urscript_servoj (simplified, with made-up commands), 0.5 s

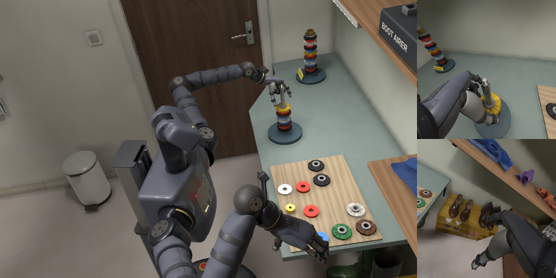R joints 112 60 -62 109 -92 106 -132, 460 -279 387, 0 0 -100, 100 0 0, 96, tips 15 -12 123, 21 106 124, 4 106 125, -13 107 122, -28 104 102. L joints 66 125 -70 100 111 -44 34, 340 648 209, 35 -34 -87, -65 -76 3, 55, tips 15 1 125, 15 -95 126, 6 -44 70, -10 -40 62, -21 -40 56. Torso joints 606. Camera 511 -873 1256, -28 73 -62, 96 21 -18
right: servoj([1.9552, 1.0419, -1.0866, 1.9094, -1.6117, 1.8563, -2.3119])
right: rq_move(0)
right: set_thumb([0.015, -0.012, 0.123])
right: set_index([0.021, 0.106, 0.124])
right: set_middle([0.004, 0.106, 0.125])
right: set_ring([-0.013, 0.107, 0.122])
right: set_little([-0.028, 0.104, 0.102])
left: servoj([1.1481, 2.1834, -1.2187, 1.7523, 1.9328, -0.7594, 0.5888])
left: rq_move(108)
left: set_thumb([0.015, 0.001, 0.125])
left: set_index([0.015, -0.095, 0.126])
left: set_middle([0.006, -0.044, 0.070])
left: set_ring([-0.010, -0.040, 0.062])
left: set_little([-0.021, -0.040, 0.056])
set_torso([0.606])

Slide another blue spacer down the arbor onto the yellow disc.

right: servoj([1.9574, 1.0396, -1.0862, 1.9051, -1.6113, 1.8583, -2.3137])
left: servoj([1.0722, 2.1584, -0.8546, 1.6334, 2.0423, -1.0759, 0.5270])
left: rq_move(107)
left: set_middle([0.006, -0.044, 0.074])
left: set_ring([-0.010, -0.040, 0.066])
left: set_little([-0.021, -0.039, 0.059])
set_torso([0.604])
